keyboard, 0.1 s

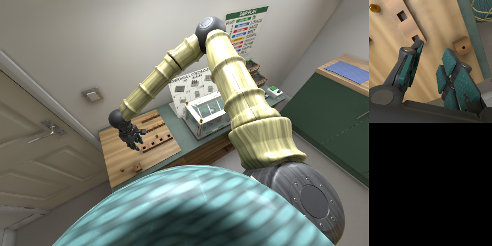R -273 661 345, 1 100 0, -26 0 -97, 34. Base. Head -25 53. Camera 1666, 0 80 60, 100 0 0

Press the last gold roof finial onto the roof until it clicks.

> a17 f9 s15
